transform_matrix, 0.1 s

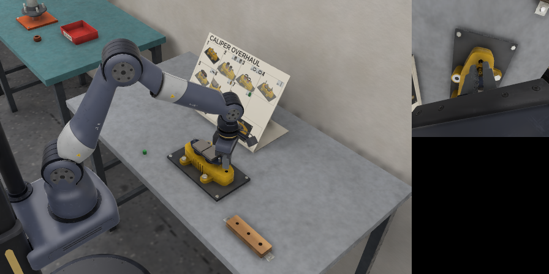R 496 -220 88, 0 1 -100, -86 -51 -1, 12. Base. Camera -194 -954 1043, 49 59 -64, 77 -63 0
matrix: 0.509 -0.861 0.001 0.496 -0.861 -0.509 0.009 -0.220 -0.008 -0.005 -1.000 0.088; gripper: 0.012
base: 0.000 0.000 0.000

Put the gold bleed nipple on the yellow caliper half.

matrix: 0.509 -0.861 0.000 0.495 -0.861 -0.509 0.009 -0.222 -0.008 -0.005 -1.000 0.083; gripper: 0.000
